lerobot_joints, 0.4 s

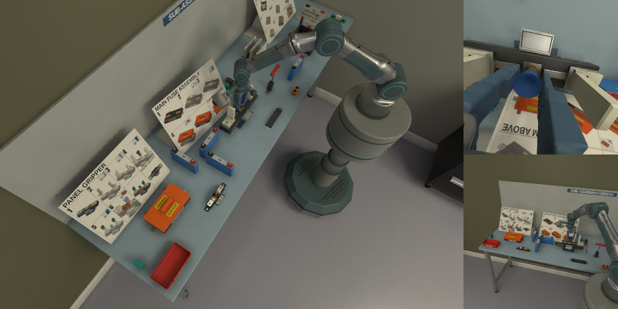R joints -45 54 75 1 51 34, 502 481 131, -1 1 -100, -18 98 1, 36. Torso joints 306. Base. Camera -131 1174 1334, 32 -35 -88, -66 -75 6
{"j1.pos": -45.3, "j2.pos": 54.2, "j3.pos": 74.9, "j4.pos": 0.7, "j5.pos": 50.7, "j6.pos": 34.4, "grip.pos": 40, "t1.pos": 306.0, "forward.pos": 0.0, "left.pos": 0.0, "turn_left.pos": 0.0}

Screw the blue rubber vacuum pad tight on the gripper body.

{"j1.pos": -44.0, "j2.pos": 55.1, "j3.pos": 73.1, "j4.pos": 0.1, "j5.pos": 51.6, "j6.pos": 88.3, "grip.pos": 29, "t1.pos": 306.0, "forward.pos": 0.0, "left.pos": -0.1, "turn_left.pos": 0.0}
